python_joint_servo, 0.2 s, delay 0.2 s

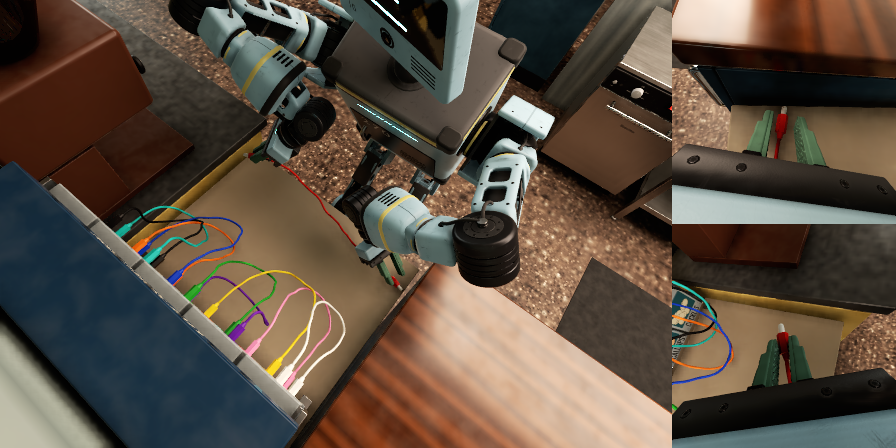R joints 157 27 -114 135 -84 103 -16, 388 -215 164, 33 -58 -74, -90 -43 -6, 14. L joints 141 15 -127 127 -88 99 2, 378 215 37, 15 70 -69, 98 -22 -1, 28. Torso joints 374. Base. Camera 734 234 899, -39 -23 -89, -61 79 7
right.servo_j([2.733, 0.467, -1.983, 2.360, -1.467, 1.806, -0.279])
right.gripper.move(0.014)
left.servo_j([2.458, 0.255, -2.219, 2.211, -1.543, 1.726, 0.035])
left.gripper.move(0.028)
torso.move(0.374)
base.move(0.000, 0.000, 0.000)

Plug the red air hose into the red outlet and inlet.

right.gripper.move(0.000)
left.servo_j([2.419, 0.240, -2.240, 2.193, -1.576, 1.713, 0.051])
